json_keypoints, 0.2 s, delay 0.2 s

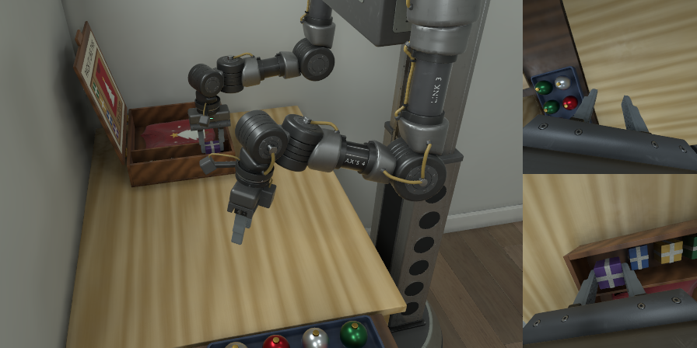R 411 -222 832, 0 0 -100, 100 -4 0, 42. L 423 279 952, 21 0 -98, -49 -87 -10, 44. Base. Camera 545 1004 1610, -18 -79 -58, -97 24 -2
{"right": {"points": [411.2, -221.9, 952.4, 379.9, -220.4, 832.6, 441.4, -222.7, 832.3]}, "left": {"points": [398.4, 279.2, 1069.7, 407.5, 251.4, 948.9, 439.0, 307.2, 955.7]}, "base": [0.0, 0.0, 0.000]}

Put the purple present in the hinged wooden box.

{"right": {"points": [411.0, -221.9, 924.8, 381.4, -220.4, 804.9, 440.0, -222.5, 804.7]}, "left": {"points": [398.3, 279.1, 1069.7, 407.5, 251.3, 949.0, 439.0, 307.1, 955.7]}}
